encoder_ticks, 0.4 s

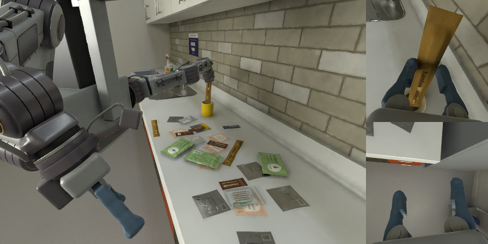R joints 170 -18 -55 124 -57 -32 117, 344 -318 313, 48 10 -87, 74 -58 34, 72. L joints 102 33 -93 58 -32 -8 -98, 255 804 242, -6 86 -51, 100 7 -1, 30. Torso joints 541. Base. Camera 488 -474 531, -29 86 -42, 95 30 -4
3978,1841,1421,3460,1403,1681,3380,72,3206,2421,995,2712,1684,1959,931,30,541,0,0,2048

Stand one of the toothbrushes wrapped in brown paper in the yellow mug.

3978,1841,1421,3460,1403,1681,3380,72,3106,2389,1073,2773,1745,2015,970,27,541,0,0,2048
